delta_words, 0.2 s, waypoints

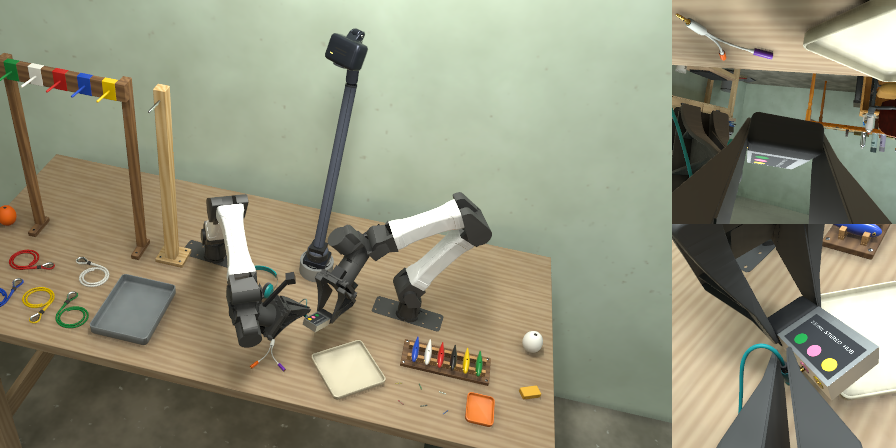R 50 1365 1315, 80 52 31, 40 -7 -91, 6. L 106 1398 1330, -49 54 -68, 80 -3 -60, 43. Camera 1502, 6 63 77, 100 -9 0

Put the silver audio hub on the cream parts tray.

R right 3 up 2 near 2 tipaway 1 close 6 L left 1 up 1 close 10
